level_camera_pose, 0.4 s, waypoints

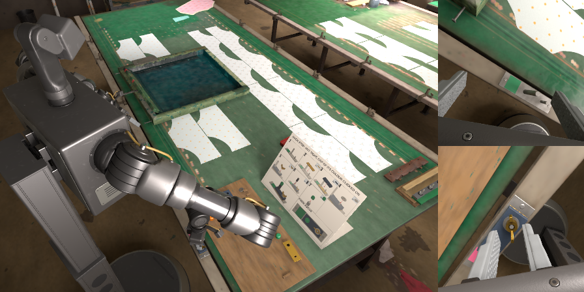R -80 1123 599, 0 100 0, -21 0 -98, 30. L -463 1021 1230, 47 85 24, 71 -20 -67, 110. Base. Camera 1960, 0 70 71, 100 1 0
R480781400500600500479500402030 L384755557547585524571480433110 B500500500

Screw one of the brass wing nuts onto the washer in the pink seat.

R480786400500600500479500402030
